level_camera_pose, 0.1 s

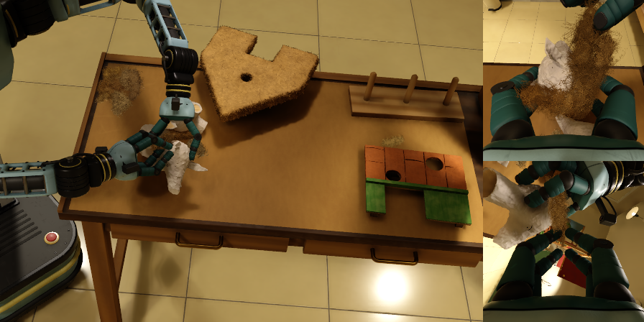R -99 1140 1003, 80 19 57, -9 -90 42, 3, tips 19 -9 131, 19 10 131, -19 10 131, -19 -9 131. L -75 1214 1054, -1 65 -76, -100 1 2, 63, tips 19 39 131, 19 -40 131, -19 -34 131, -19 34 131. Camera 1342, 5 76 65, 100 -7 0
R475785501580519557491410542003t500500500i500500500m500500500r500500500 L481804513499565424400501502063t500500500i500500500m500500500r500500500

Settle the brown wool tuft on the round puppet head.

R475787499582510556493404527002 L481803513500566425400502502048t500489499i500519497m500511498r500488498
